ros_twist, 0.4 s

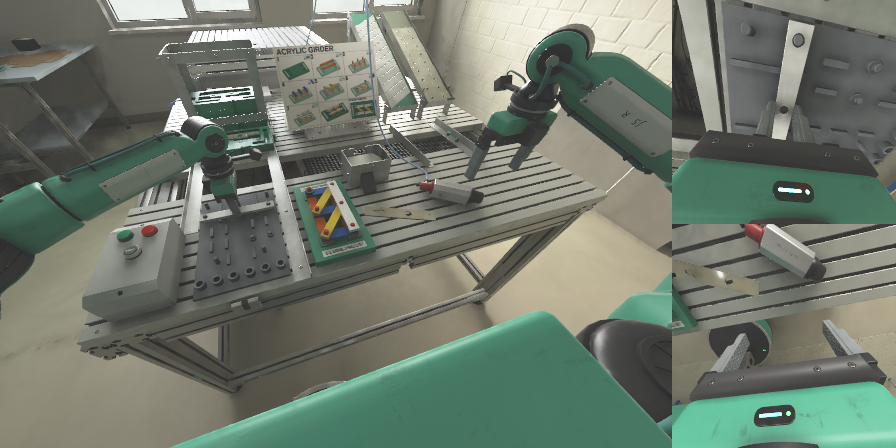R 449 -491 181, 0 -1 -100, 0 -100 1, 110. L 662 98 31, -1 -1 -100, -100 -1 1, 25. Camera 131 -25 480, 65 -20 -74, -30 -95 0

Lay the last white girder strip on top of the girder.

right_twist: {linear: {x: 0.000, y: 0.000, z: 0.000}, angular: {x: 0.00, y: 0.00, z: 0.00}}
right_gripper: {position: 0.110}
left_twist: {linear: {x: -0.003, y: -0.006, z: 0.054}, angular: {x: 0.01, y: 0.01, z: 0.11}}
left_gripper: {position: 0.001}
